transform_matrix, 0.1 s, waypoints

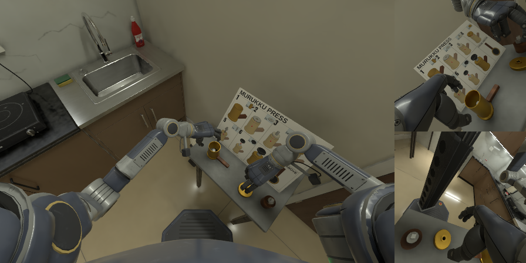R 264 -226 133, 0 0 -100, -49 87 0, 76, tips 15 1 125, 23 92 125, 6 92 126, -10 40 66, -21 39 60. L 455 -57 130, 9 -26 -96, -30 92 -27, 62, tips 15 -9 124, 24 -86 125, 6 -86 126, -10 -40 66, -21 -39 60. Base. Head 0 57. Camera 103 -1 762, 54 0 -84, 0 -100 0
right matrix: -0.870 -0.493 -0.003 0.264 -0.493 0.870 -0.001 -0.226 0.003 0.001 -1.000 0.133; gripper: 0.076; thumb: 0.015 0.001 0.125; index: 0.023 0.092 0.125; middle: 0.006 0.092 0.126; ring: -0.010 0.040 0.066; little: -0.021 0.039 0.060
left matrix: -0.951 -0.297 0.089 0.455 -0.310 0.916 -0.257 -0.057 -0.006 -0.272 -0.962 0.130; gripper: 0.062; thumb: 0.015 -0.009 0.124; index: 0.024 -0.086 0.125; middle: 0.006 -0.086 0.126; ring: -0.010 -0.040 0.066; little: -0.021 -0.039 0.060
base: 0.000 0.000 0.000
head: 0.001 1.000

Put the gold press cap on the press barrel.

right matrix: -0.874 -0.487 -0.002 0.264 -0.487 0.874 -0.003 -0.226 0.003 -0.002 -1.000 0.133
left matrix: -0.801 -0.585 -0.127 0.461 -0.456 0.734 -0.504 -0.017 0.388 -0.346 -0.854 0.143; gripper: 0.090; thumb: 0.015 0.006 0.124; index: 0.024 -0.100 0.125; middle: 0.006 -0.100 0.126; ring: -0.010 -0.040 0.065
head: 0.008 0.996
